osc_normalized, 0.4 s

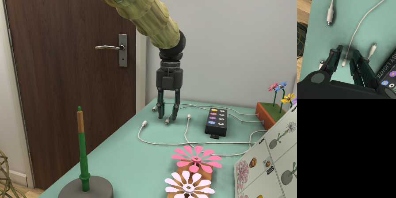R 769 160 31, 0 0 -100, 99 -16 0, 32. Camera 756 -526 284, -8 95 -29, 100 9 2

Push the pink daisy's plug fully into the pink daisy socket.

[0.005, -0.001, -0.075, 0.000, 0.000, 0.000, 0.43]
